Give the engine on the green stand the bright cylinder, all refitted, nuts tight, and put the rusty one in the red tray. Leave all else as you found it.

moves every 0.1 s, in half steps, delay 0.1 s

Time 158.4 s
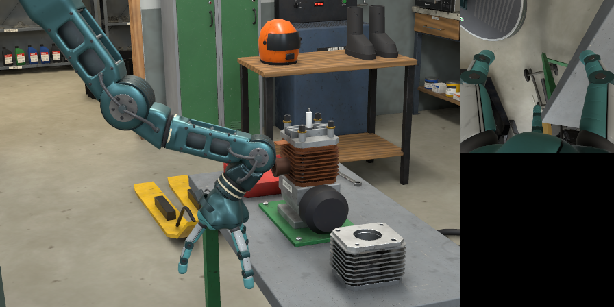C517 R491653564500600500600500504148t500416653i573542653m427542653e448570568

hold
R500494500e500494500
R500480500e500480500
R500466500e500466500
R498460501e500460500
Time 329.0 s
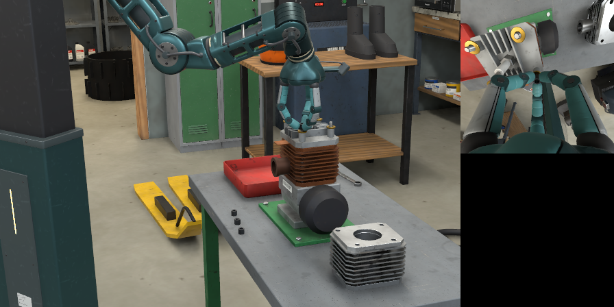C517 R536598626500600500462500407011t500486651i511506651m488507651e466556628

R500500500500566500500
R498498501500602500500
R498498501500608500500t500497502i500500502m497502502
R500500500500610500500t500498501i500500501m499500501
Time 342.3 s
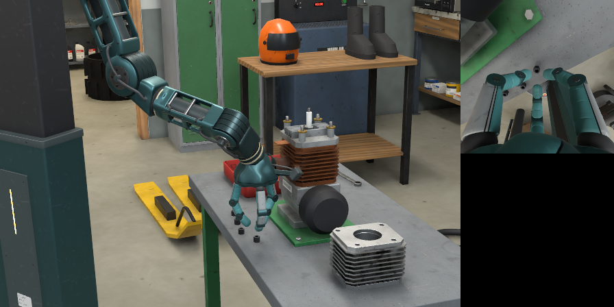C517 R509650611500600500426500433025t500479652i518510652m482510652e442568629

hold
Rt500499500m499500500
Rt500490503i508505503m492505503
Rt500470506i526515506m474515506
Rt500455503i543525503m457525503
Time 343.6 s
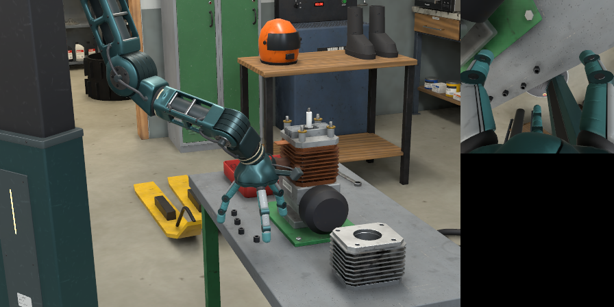C517 R509650611500600500426500433148t500415652i573542653m427542653e442568628

R472482507502500503500i491495500m510494500
R467474510501500506500t500508499i491495499m509495499
R469470514501500506500t500505500i491495500m509495500
R473468518501500506500t500505500i491495500m510494500
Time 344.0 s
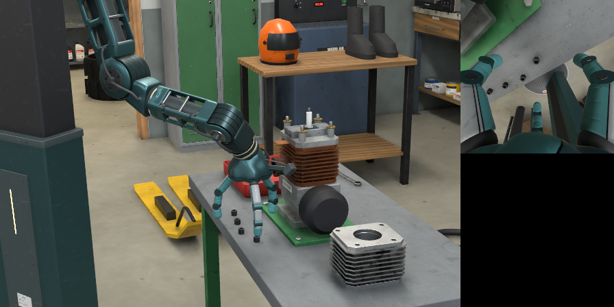C517 R504646613497600501426499433127t500429652i563536653m438536653e437570631

R477466520499500505500t500505500i490494500m510494500
R483466522499500505500t500506500i491495500m510494500
R486466524499500505500t500507500i491495500m510494500
R489464525498500504500t500508500i490494500m510494500
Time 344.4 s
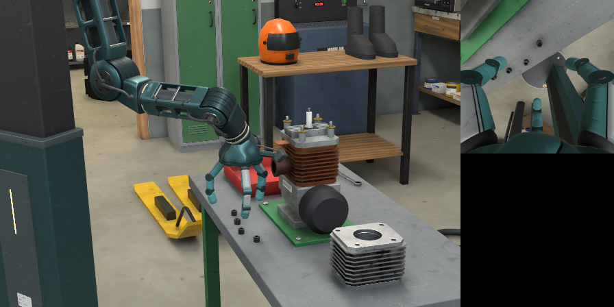C517 R499639617493600501426496433105t500436653i551530653m450529653e431571635

R492464526497498502500t500508500i490494500m510494498
R496464528497498502500t500508500i490494496m510494493
R498464529497500502500t500508500i490494490m510494489
R500464528497500502500t500509500i490494486m511494487
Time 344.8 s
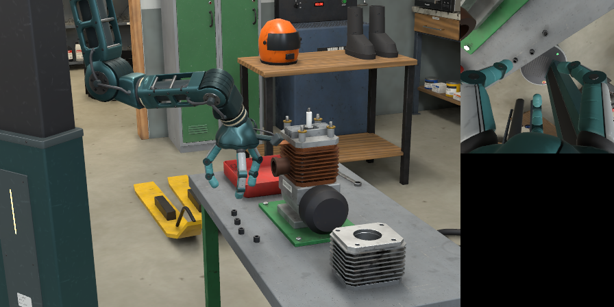C517 R497631623492600498427493432078t500446653i539523652m463522650e428572637

R505464527497498502500t500512493i490494488m510494490
R507464528497498502500t500512489i490494493m509495495
R510464529497500502500t500511486m502499498
R512466528497500502500t500511490i497498499m503498499
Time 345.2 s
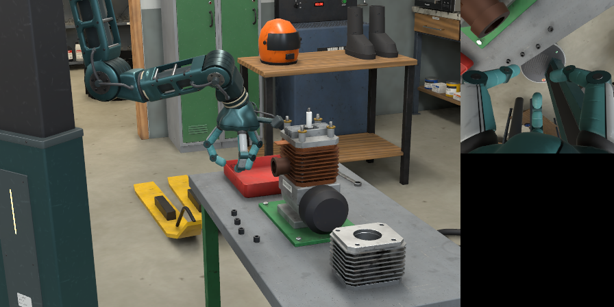C517 R497623629490599495427490432048t500461646i526515637m476514637e428572639

R514466529498498501500t500509495i498499500m502499500
R516466528497498499500t500507498
R518466527497498499500t500499503i499499500
R518468527498498501500t500495502i496497498m504498498
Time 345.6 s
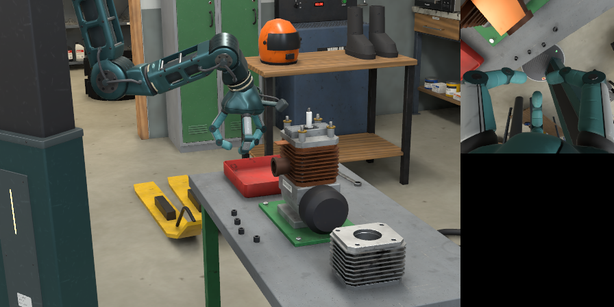C517 R500615635490599492428488432035t500473636i522513637m478513636e431572639

R521468525500496500500t500498499i499500500m501500500
R523470524500496500500t500505498
R526470524499496498500
R526470524501496497500
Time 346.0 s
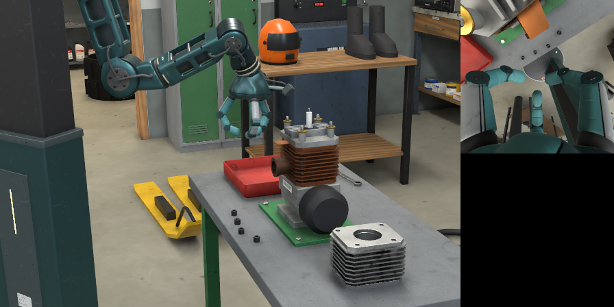C517 R505608641490599491430487430033t500472637i520512636m480512636e436571640

R528470523501496497500
R531474521502496499500
R532476519503494498500
R535476516504492495500
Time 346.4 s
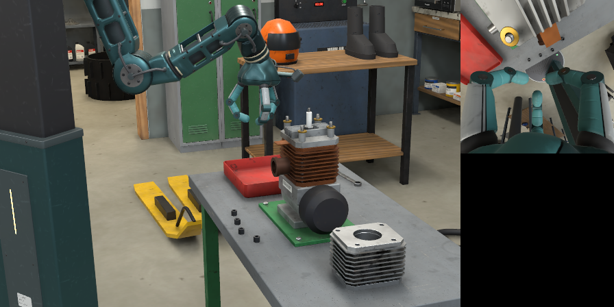C517 R511602646492599491432488428031t500476637i520512636m480512636e443569641

R539478514504492495500
R540484509507494496500
R542490505507494496500
R544496500508492493500
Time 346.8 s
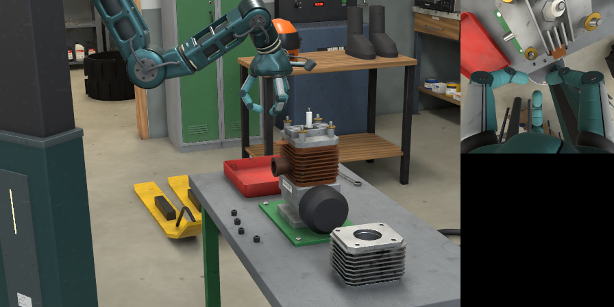C517 R520597649495600494436493424031t500476637i520512636m480512636e451566641

R542502496508492493500
R530514496506494494500
R515524498
R504528500502498499500
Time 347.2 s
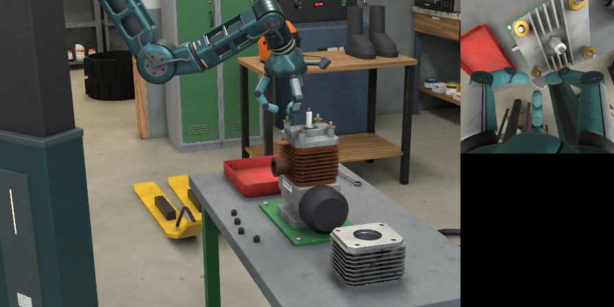C517 R528598649499600499440499420031t500476637i520512636m480512636e456563639

R501526502
R500516500
R500506500
hold
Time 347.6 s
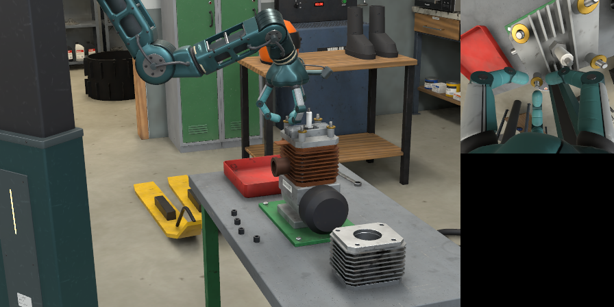C517 R529603649500600500440500420031t500476637i520512636m480512636e455564639

Rt500502500i498499500m502499500
Rt500504500i496498500m504498500
Rt500504500i496498500
Rt500504500i496498500m504498500
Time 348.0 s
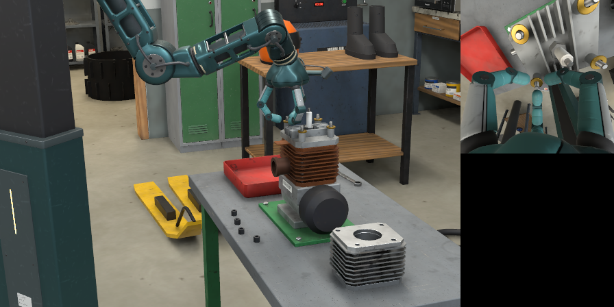C517 R529603649500600500440500420026t500478637i518510636m482510636e455564639

Rt500504500i496498500m504498500
Rt500504500i496498500m504498500
Rt500504500i496497500m504498500
Rt500504500i496497500m504498500
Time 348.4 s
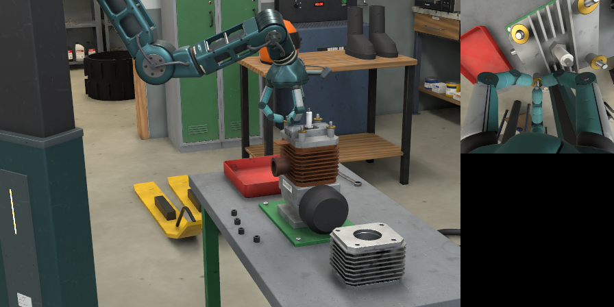C517 R529603649500600500440500420016t500483637i514508637m486508636e455564639

Rt500500499i499499499m501499499
Rt500502497i496498496m504498496
Ri495497496m504497496
Rt500501499i497498498m503498498
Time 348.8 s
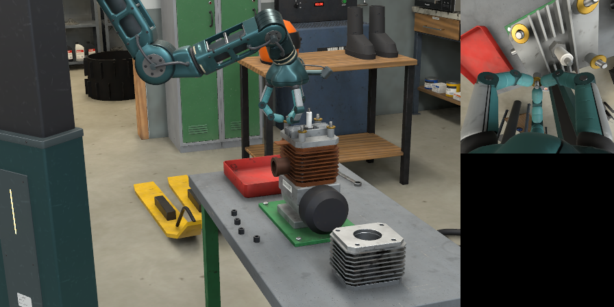C517 R529603649500600500440500420015t500484636i513508636m486508636e455564639

hold
hold
R500492500
R500484500
R500480500
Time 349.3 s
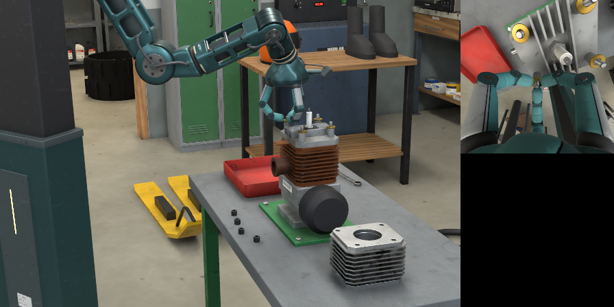C517 R529602649500600500440500420015t500484636i513508636m486508636e455564639

R500480500
R498480501
R495482507500498500500
R487486521500492500500
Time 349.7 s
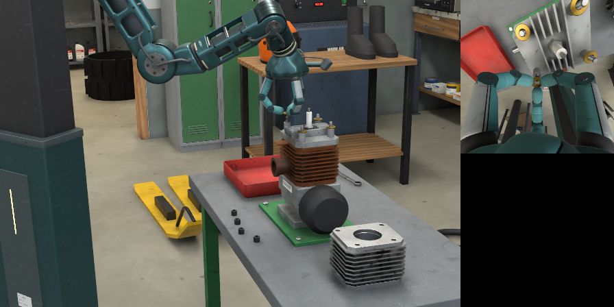C517 R529598649500600500440500420015t500484636i513508636m486508636e456563639

R475494536500486500500
R460514554500482500500
R450532564501478502500
R446548566501476502500
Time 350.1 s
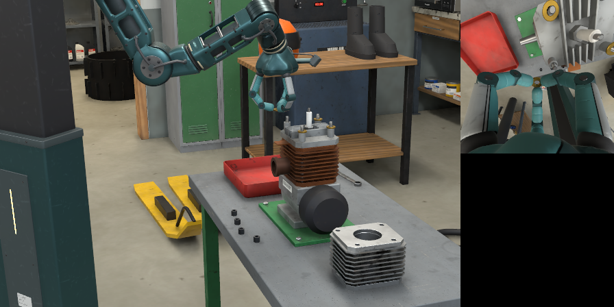C517 R522599658500600500450500413015t500484636i513508636m486508636e453565642

R447558564501476502500
R448564561501478502500
R447568556501480502500
R448570554501480502500
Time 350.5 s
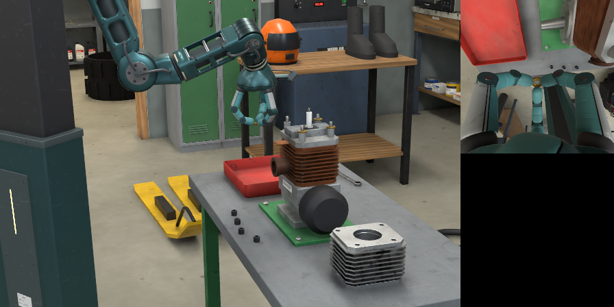C517 R510612672499600500466499406015t500484636i513508636m486508636e443569646

R450568553501480502500
R450568553502480499500
R448570554502480499500i496498497m504498497
R447570552502480499500t500502499
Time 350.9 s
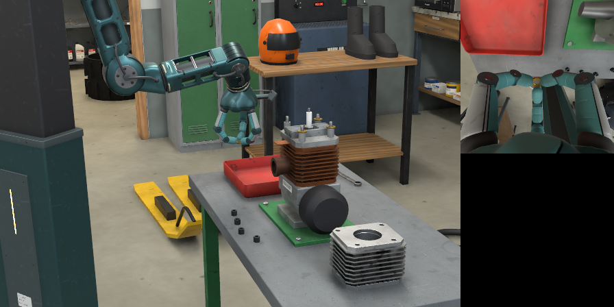C517 R499627684498600500481500402015t500484636i513508636m486508636e434571647

R449570551502482499500m504497497
R448572549502482499500
R449572548502480499500
R448572546502480499500
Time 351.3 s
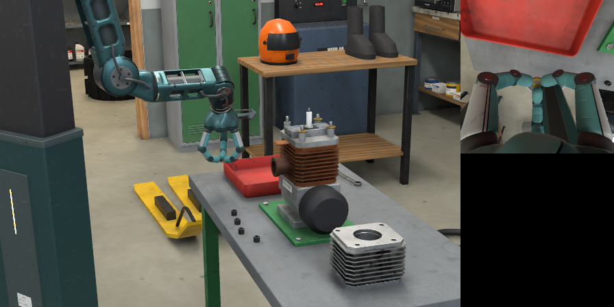C517 R487643695499600500496500400015t500484636i513508636m487508636e430572648

R451570543502482499500
R462560534501484497500
R475548524501488497500
R485538511
